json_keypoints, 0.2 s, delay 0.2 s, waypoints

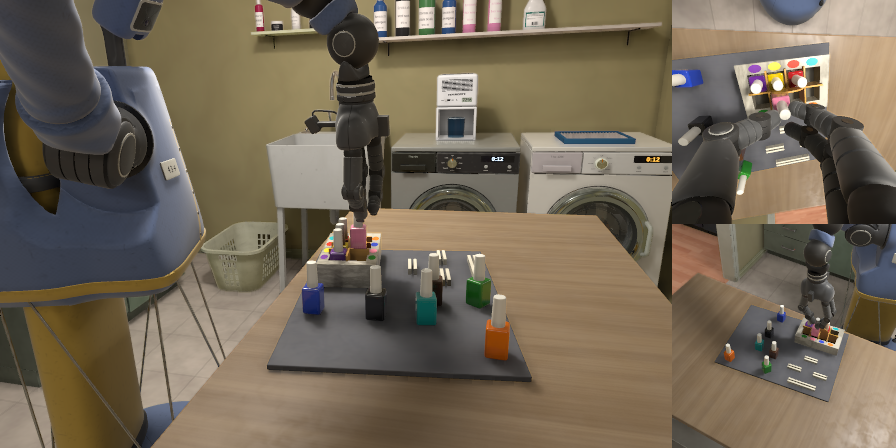R 564 -357 131, 5 13 -99, 33 94 14, 6, tips 0 -15 176, 15 14 178, -15 11 177. Base. Camera 506 -1176 348, 1 96 -29, 100 -2 -3
{"arm": {"points": [558.5, -372.0, 249.5, 559.9, -368.5, 128.9, 568.2, -344.6, 132.4], "thumb": [0.0, -15.2, 176.3], "index": [15.2, 14.5, 178.3], "middle": [-15.2, 11.3, 176.8]}, "base": [0.0, 0.0, 0.000]}

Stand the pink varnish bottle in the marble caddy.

{"arm": {"points": [558.6, -372.6, 247.1, 560.9, -366.5, 126.8, 567.4, -347.8, 129.6], "thumb": [0.0, -10.6, 174.4], "index": [15.2, 8.0, 176.1], "middle": [-15.2, 11.7, 176.4]}, "base": [0.0, 0.7, 0.000]}
